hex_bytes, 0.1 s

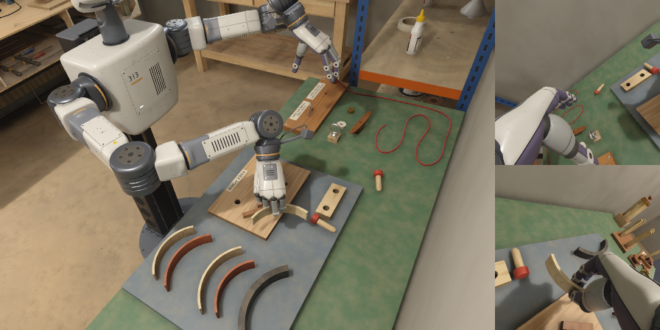R 7 730 573, 0 100 -1, 1 -1 -100, 2, tips 15 38 124, 23 54 126, 7 55 125, -9 40 58, -21 39 53. L 136 533 891, 0 100 0, -84 0 54, 96, tips 15 12 123, 21 -106 124, 4 -106 125, -13 -107 122, -28 -104 102. Base. Camera 831, -7 70 71, 99 10 0

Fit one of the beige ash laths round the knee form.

7C27787FB8227F970BFFF800800800800800800800800800800800800800800800800800800800800800000800800800800800800800800800800800800800800800800800800
